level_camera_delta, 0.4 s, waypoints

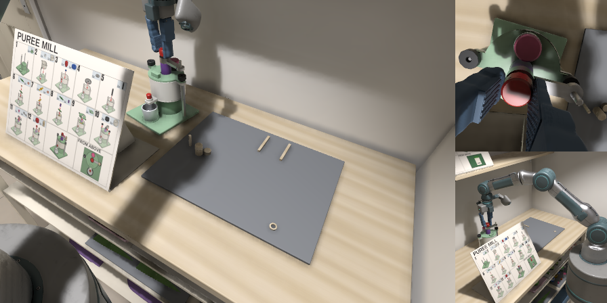R -159 333 779, 0 100 0, 77 0 -64, 28. Base. Camera 546, 4 68 73, 100 -6 0

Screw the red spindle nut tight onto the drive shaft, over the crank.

R489500495500611501489 B500500500
